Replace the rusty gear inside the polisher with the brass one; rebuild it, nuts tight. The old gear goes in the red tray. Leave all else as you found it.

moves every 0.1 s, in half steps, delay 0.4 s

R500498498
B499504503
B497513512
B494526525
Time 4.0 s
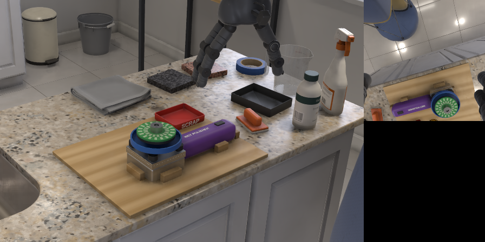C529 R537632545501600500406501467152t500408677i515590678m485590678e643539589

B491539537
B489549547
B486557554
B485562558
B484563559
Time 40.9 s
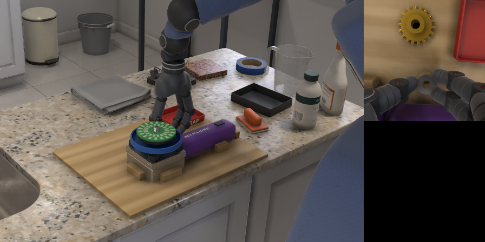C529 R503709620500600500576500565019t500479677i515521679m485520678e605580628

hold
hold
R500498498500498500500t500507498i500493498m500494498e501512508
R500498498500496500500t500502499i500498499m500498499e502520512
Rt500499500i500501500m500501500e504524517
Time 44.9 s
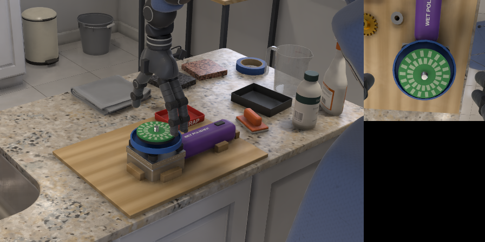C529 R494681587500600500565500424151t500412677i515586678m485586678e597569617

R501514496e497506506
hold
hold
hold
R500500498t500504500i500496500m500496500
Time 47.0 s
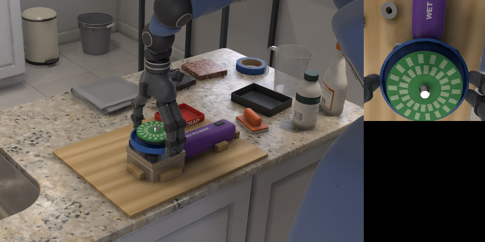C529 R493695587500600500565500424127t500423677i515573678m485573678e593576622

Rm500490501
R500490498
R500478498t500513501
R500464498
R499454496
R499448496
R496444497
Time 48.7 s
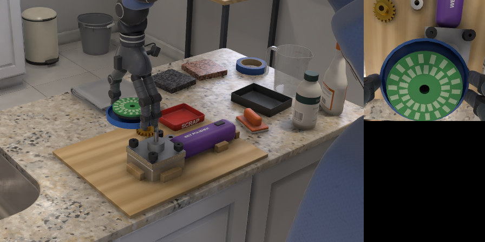C529 R478680590500600500565500424124t500425677i515572678m485571678e582571612

R446560511e444548494
R469564504e461548507
R488564500e476544515
R498560498e483540518
R500550498e488534515
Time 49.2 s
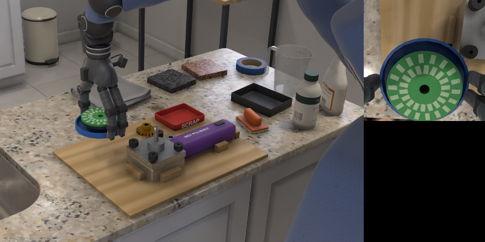C529 R455692596501600500564500424124t500425677i515572678m485571678e563580606

R501540496e488530513
R501530496e491524509
R501522496e491520507
R500512498e494514503
Re494508501
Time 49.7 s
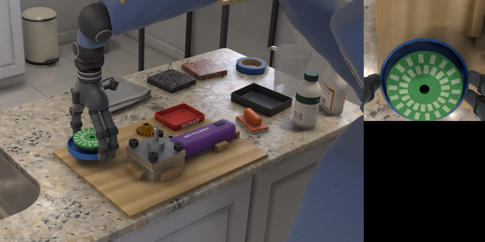C529 R451708597500600500565500424124t500425677i515572678m485571678e557590609

hold
hold
hold
R498496498500498500500t500507501i500494500m500494500
Rt500501500i500499500m500499500
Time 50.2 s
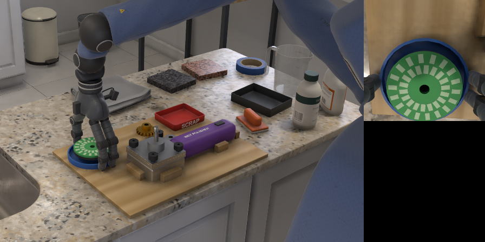C529 R451714597500600500565500424124t500425677i515572678m485571678e556593610

R501496496500498500500t500499500i500501500m500501500
R501492496t500498500i500503500m500503500
R500484498t500497500i500504500m500504500
R500472498t500493500i500507500m500508500
R500454498t500491500i500510500m500511500
R501442496
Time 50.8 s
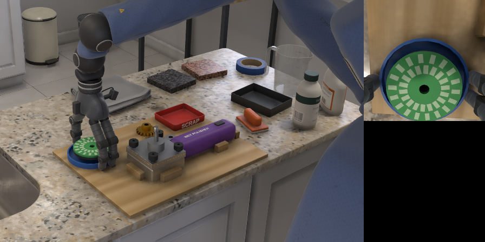C529 R451714597500600500565500424125t500424677i515572678m485571678e556593610

R501458496t500497500
R501482496
hold
hold
R507480495500536500500t500506500i500496500m500496500
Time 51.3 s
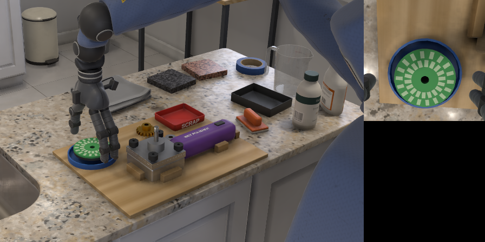C529 R451706597499600500566500425147t500414677i515583678m485583678e558588609

R515460494498572498500t500513500i500488500m500488500e511504512
R521448491498594500500i500488500m500488500e516502516
R524448489500600498500t500509500i500489500m500488500e520506519
R528452488500602498500t500505500i500489500m500489500e519508521
R530456488500600498500t500504500i500488500m500488500e521508521
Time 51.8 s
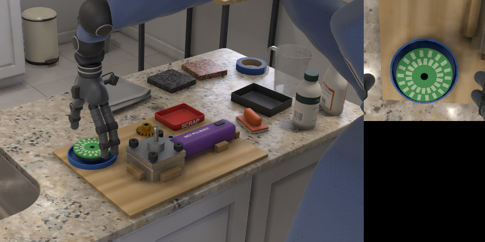C529 R451703597500600500559500419147t500415677i515584678m485584678e559588609

R536460487500598498500t500505500i500488500m500488500e525508524
R538464485498596498500t500507500i500488500m500488500e525510524
R538468487498592498500t500508500i500488500m500488500e525506522
R536472485498588498500t500509500i500488500m500488500e527482506
R536474485500584498500t500509500i500488500m500488500e528478504
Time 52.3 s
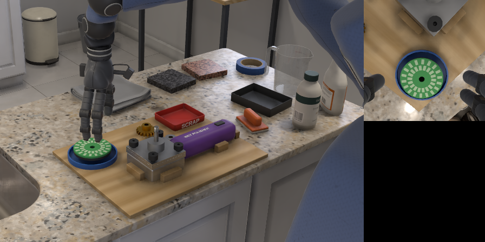C529 R458690595500600500474500403114t500429677i515565678m485565678e566588614

R539476483500582498500t500509500i500488500m500488500e530478502
R541482483498582498500t500509500i500488500m500488500e532480504
R538496487498584500500t500509500i500488500m500488500e528496514
R536508487500584500500t500511500i500488500m500488500e521518525
R532522488500584498500t500512500i500488500m500488500e518510517
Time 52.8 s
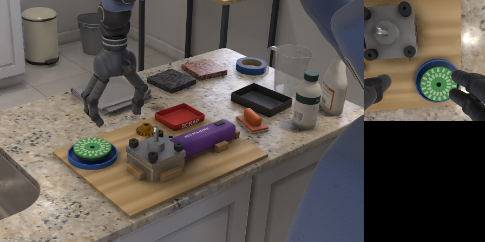C529 R468682592500600500412500453085t500440677i515548678m485548678e574585618

R519532491498584498500t500512500i500489500m500489500e513482494
R509534491498576500500t500512500i500495500m500495500e505488495
R503522492500546500500t500512500i500496500m500496500
R502506498500516500500t500513500
Rt500502499i500497499m500497499
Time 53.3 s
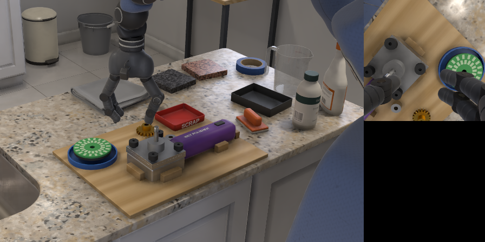C529 R478683589500600500404500527053t500455677i515531678m485531678e581584621

R500498498500500500500t500504498i500494498m500495498
R499500496t500507500i500495500m500495500
R501506492501504496500t500511501e487498490
R501514492499508492500t500510501i500497501m500497501e478492481
R499516492499512490500t500505500i500496500m500496500e473490478
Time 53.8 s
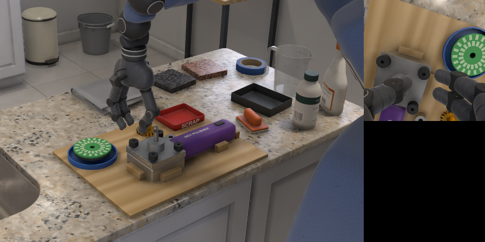C529 R479688588500600500419500559030t500471677i515524678m485524678e582582621

R495512495501514492500t500502499i500498500m500498500e472492480
R496510497501512492500t500505498i500495499m500495499e476500485
R498510498501512494500t500503499i500499499m500499499e477504489
R498516498501516490500t500506498i500496498m500496498e470498480
R497518495502518488500t500498501i500501501m500501501e464490469
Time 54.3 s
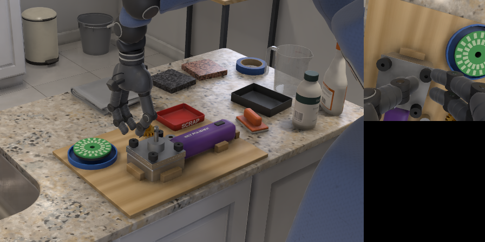C529 R479690587504600499422504562015t500481677i515518678m485519678e579580617

R497512495501512492500t500502500i500498500m500498500e473494476
R499502496t500505498i500495499m500495499e491498491
Rt500498501i500501501m500501501
Ri500502501m500502501
R500500498
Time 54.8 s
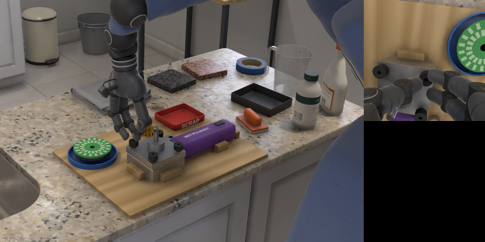C529 R479694588512599499431509572005t500486675i515514677m485514677e572579612

R501512496e494520513
R503520496500490500500e493528519
R502514498494456501500e497512508
R504508499490420501500e497492490
R504508499488402500500m500503502e498482482
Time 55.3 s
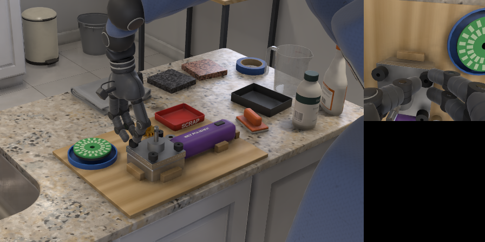C529 R479696588514599499434510574008t500484676i515515678m485515678e571578611

R502506498486398502500e499478480
R500506500486396502500
R500506500486394502500t500501500m500504502e495476475
R500504500486392502500
R498502500486394502500m500501501e494472467
